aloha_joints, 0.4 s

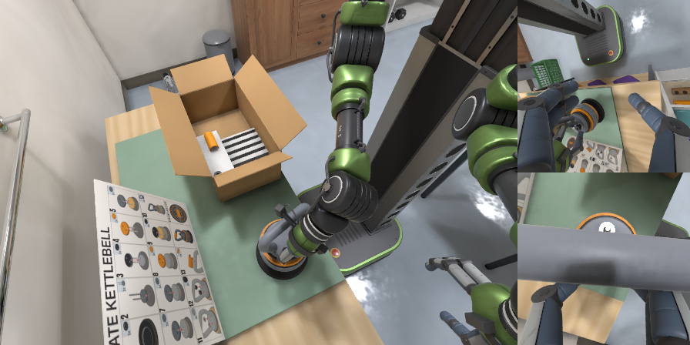R joints -55 21 65 -33 -60 -146, 450 173 161, 8 -25 -97, -90 -44 4, 31, tips 0 -25 146, 12 23 147, -12 24 147. L joints 46 -14 125 -6 -97 -157, 264 391 263, -15 -40 -90, 30 85 -43, 70, tips 0 44 145, 12 -43 147, -12 -43 147. Torso joints 780. Base. Camera 575 333 776, -18 -52 -83, -92 40 -5
[0.797, -0.250, 2.184, -0.108, -1.699, -2.738, 0.55, 0.000, 0.044, 0.145, 0.012, -0.043, 0.147, -0.012, -0.043, 0.147, -0.966, 0.362, 1.130, -0.574, -1.048, -2.554, 0.25, 0.000, -0.025, 0.146, 0.012, 0.023, 0.147, -0.012, 0.024, 0.147, 0.780, 0.000, 0.000, 0.000]

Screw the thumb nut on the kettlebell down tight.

[0.797, -0.250, 2.185, -0.108, -1.699, -2.738, 0.56, 0.000, 0.044, 0.146, 0.012, -0.043, 0.147, -0.012, -0.043, 0.147, -0.966, 0.360, 1.133, -0.570, -1.045, -2.564, 0.19, 0.000, -0.020, 0.146, 0.012, 0.018, 0.147, -0.012, 0.018, 0.147, 0.780, 0.000, 0.000, 0.000]
